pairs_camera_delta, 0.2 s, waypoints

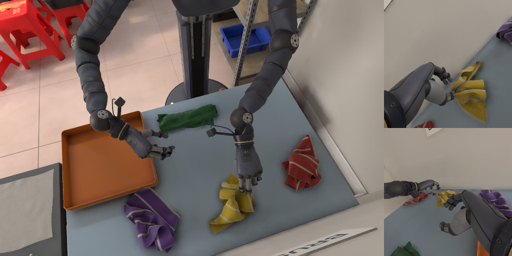R -84 50 758, 80 3 59, 38 75 -55, 40, tips 15 19 124, 24 74 125, 6 74 125, -10 40 66, -21 39 60. L 173 189 745, 16 79 60, 1 -61 79, 26, tips 15 -26 124, 24 -67 125, 6 -67 126, -10 -41 66, -22 -39 59. Base. Camera 847, -3 -45 -89

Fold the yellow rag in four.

R: position x=+0 y=+0 z=+0 grip=-1 thumb thumb_x=+0 thumb_y=+0 thumb_z=+0 index index_x=+0 index_y=+0 index_z=+0 middle middle_x=+0 middle_y=+0 middle_z=+0 ring ring_x=+0 ring_y=+0 ring_z=+0 little little_x=+0 little_y=+0 little_z=+0 | L: position x=+2 y=+12 z=+8 rotation rx=-0.1 ry=-0.1 rz=-0.1 thumb thumb_x=+0 thumb_y=+0 thumb_z=+0 index index_x=+0 index_y=+0 index_z=+0 middle middle_x=+0 middle_y=+0 middle_z=+0 ring ring_x=+0 ring_y=+0 ring_z=+0 little little_x=+0 little_y=+0 little_z=-1 | base forward=+0 left=+0 turn_left=+0.0
